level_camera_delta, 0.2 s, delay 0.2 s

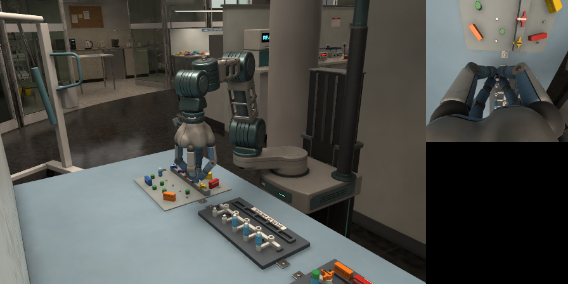R -59 399 889, 0 100 1, 98 0 -17, 8, tips 0 -13 157, 13 0 157, 0 14 157, -14 0 156. Base. Camera 502, -1 32 95, 100 3 0

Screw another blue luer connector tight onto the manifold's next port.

R556503415499445500492t500511494i482500489m500481489r518500489 B500500500
